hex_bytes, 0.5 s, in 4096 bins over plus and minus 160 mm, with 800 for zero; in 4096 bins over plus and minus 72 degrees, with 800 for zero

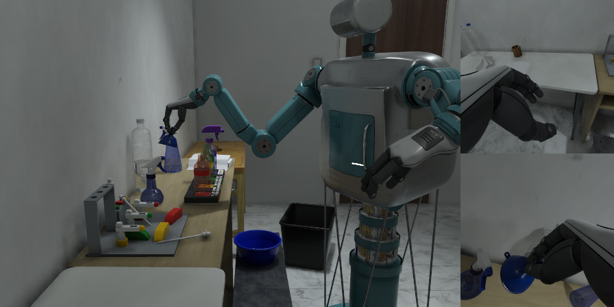R -217 220 1440, -29 95 -9, -89 -23 38, 1, tips 16 37 124, 21 50 124, 3 55 125. L 274 218 712, -31 85 43, 82 1 58, 50, tips 15 -14 124, 24 -79 125, 6 -79 125. Base. Camera 1225, 0 21 98, 100 2 0

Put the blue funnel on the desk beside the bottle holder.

E344D772D7F08A7713FF380281D7F88008008008008008008008008008008008007B1800800800800800800800800800800800800
